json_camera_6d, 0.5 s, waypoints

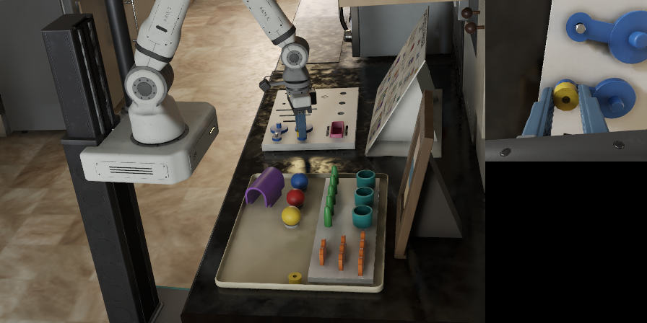R 159 -84 1977, 11 87 48, -12 -47 88, 25. Base. Camera 939, -11 -87 -48
{"arm": {"position": [0.159, -0.084, 1.977], "rotation": [-0.987, 0.151, -0.050, -0.115, -0.466, 0.877], "gripper": 0.025}, "base": [0.000, 0.000, 0.000]}

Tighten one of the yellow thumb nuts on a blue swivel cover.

{"arm": {"position": [0.158, -0.085, 1.976], "rotation": [-0.975, 0.190, -0.112, -0.187, -0.448, 0.874], "gripper": 0.040}, "base": [-0.001, 0.000, 0.000]}
